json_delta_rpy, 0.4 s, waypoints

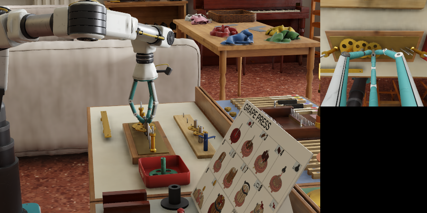R 521 -244 91, 0 0 -100, -60 -80 0, 9, tips 0 -12 199, 9 5 199, -9 5 200. Camera 84 -1964 616, 26 93 -26, 96 -28 -2

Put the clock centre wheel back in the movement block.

{"arm": {"position": {"x": -0.2, "y": -0.1, "z": -3.4}, "rotation": {"roll": 0.0, "pitch": -0.1, "yaw": 0.0}, "grip": 0.08, "thumb": {"thumb_x": 0.0, "thumb_y": -3.1, "thumb_z": 0.2}, "index": {"index_x": 2.8, "index_y": 1.4, "index_z": 0.2}, "middle": {"middle_x": -1.8, "middle_y": 1.8, "middle_z": 0.4}}}
